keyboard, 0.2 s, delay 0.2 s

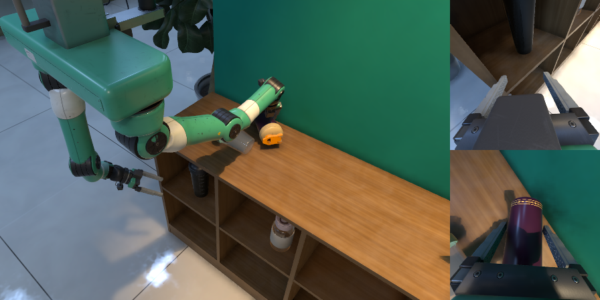R 158 815 1089, -2 88 48, 98 -8 19, 80. L -288 1107 979, 84 54 11, 12 0 -99, 80. Base. Camera 1552, 0 67 74, 100 0 0

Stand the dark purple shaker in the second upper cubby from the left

R> f2 w1
